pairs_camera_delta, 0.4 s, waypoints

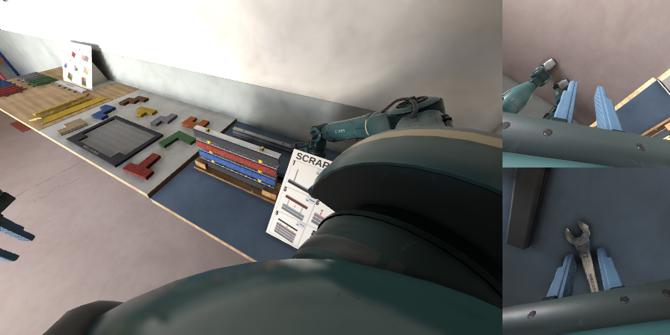R 252 20 812, -1 70 71, -12 -71 70, 32. L -439 146 340, 2 69 72, -1 -72 69, 26. Base. Camera 604, 0 -70 -71

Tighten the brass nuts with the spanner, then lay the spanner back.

R: position x=+0 y=+1 z=+1 rotation rx=-0.1 ry=+0.0 rz=+0.0 grip=-32 | L: position x=+0 y=+0 z=+0 | base forward=+0 left=+0 turn_left=+0.0
